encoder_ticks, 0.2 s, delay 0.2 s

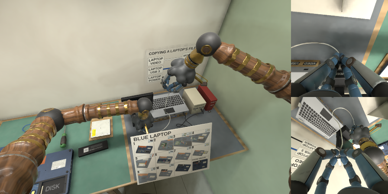R joints 53 78 -76 121 84 -83 -40, 643 -121 380, 21 36 -91, -30 91 30, 11, tips 0 -15 179, 14 1 178, 2 15 179, -21 -1 179. L joints 31 61 -102 108 51 -90 50, 579 22 58, 12 5 -99, -87 49 -8, 0, tips 0 8 182, 11 -1 184, 1 -11 184, -13 2 185. Torso joints 439. Base. Camera 117 -1 863, 68 0 -73, 0 -100 0
2647,2939,1180,3421,3000,1107,1597,11,0,-15,179,14,1,178,2,15,179,-21,-1,179,2405,2738,891,3272,2628,1019,2622,0,0,8,182,11,-1,184,1,-11,184,-13,2,185,439,0,0,2048

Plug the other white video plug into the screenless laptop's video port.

2646,2938,1180,3419,3000,1107,1596,8,0,-14,178,14,0,178,0,13,178,-19,0,179,2404,2740,897,3263,2630,1021,2615,0,0,-16,169,-25,0,163,0,24,163,23,0,163,439,0,0,2048
